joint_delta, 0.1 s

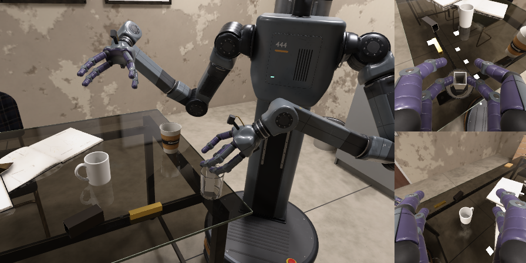R joints -17 20 80 119 -92 94 -133, 379 -579 1090, 89 19 -42, 19 -98 -3, 151, tips 22 -87 176, 22 87 176, -22 87 176, -22 -87 176. L joints 28 31 -69 133 34 -60 98, 424 -198 881, 20 -74 -64, -97 -26 0, 58, tips 22 39 176, 22 -38 176, -22 -22 173, -22 22 174. Torso joints 592. Camera 1164 -15 1381, -85 -26 -46, -31 95 4

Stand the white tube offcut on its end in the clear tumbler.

R500500500500500500500500 L494503497496494508497499t500500501i500500500m500513495r500487495
